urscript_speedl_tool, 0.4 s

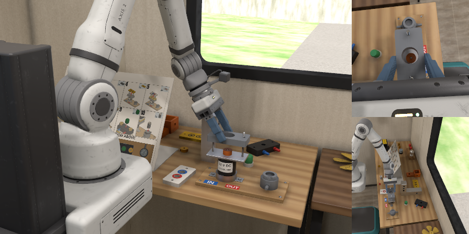R 143 416 1059, 50 84 -21, -40 0 -92, 55. Base. Camera 566, 0 33 94, 100 -1 0

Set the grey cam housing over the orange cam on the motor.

speedl(in_tool([-0.041, 0.002, 0.062, 0.00, 0.00, 0.00]), a=5)
rq_move(154)
set_base([0.000, 0.000, 0.000])
